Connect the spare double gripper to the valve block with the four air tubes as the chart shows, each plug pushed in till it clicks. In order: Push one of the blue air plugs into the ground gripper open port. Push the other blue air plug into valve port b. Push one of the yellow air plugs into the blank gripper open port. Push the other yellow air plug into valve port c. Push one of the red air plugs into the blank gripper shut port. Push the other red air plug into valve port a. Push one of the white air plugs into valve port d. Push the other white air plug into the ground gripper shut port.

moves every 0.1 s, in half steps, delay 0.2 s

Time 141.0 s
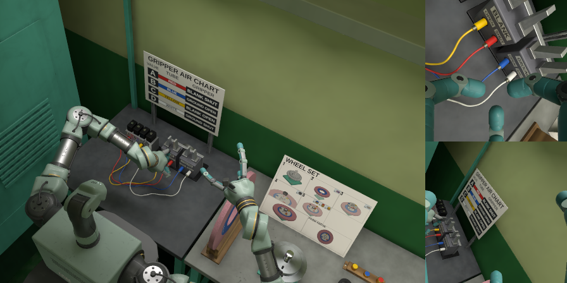C549 R539760447471507595595487530142t500418647i571541647m429541647e572799338 L483865521530582549543442570028t500522632i519489633m480489633e402793513

hold
hold
hold
hold
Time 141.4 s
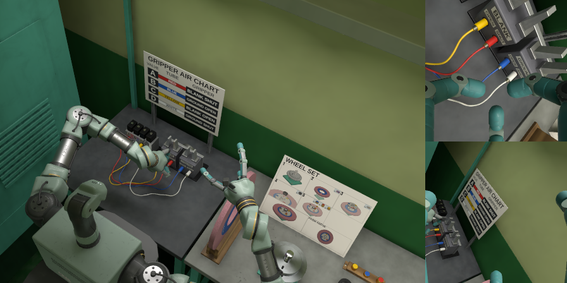C549 R539760447471507595595487530142t500418647i571541647m429541647e572799338 L483865521530582549543443570028t500522632i519489633m480489633e402793513

hold
hold
hold
hold
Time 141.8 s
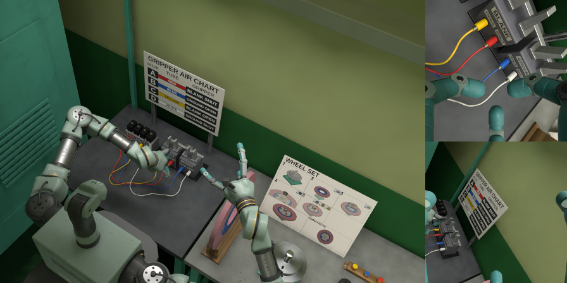C549 R539760447471507595595487530142t500418647i571541647m429541647e572799338 L483865521530582549543443570028t500522632i519489633m480489633e402793513

done
